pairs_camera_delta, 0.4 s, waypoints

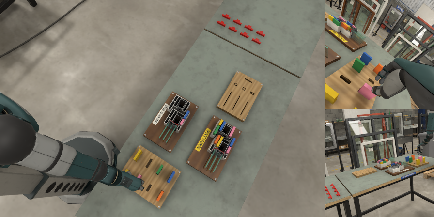R -115 303 928, 4 23 97, 85 50 -16, 17, tips 15 31 124, 21 63 125, 4 63 126. Base. Camera 1960, 2 -33 -94

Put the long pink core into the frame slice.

position x=-1 y=+16 z=+42 rotation rx=-0.1 ry=+0.0 rz=+0.1 grip=+11 thumb thumb_x=+0 thumb_y=-6 thumb_z=+0 index index_x=+0 index_y=+5 index_z=+0 middle middle_x=+1 middle_y=+5 middle_z=+0
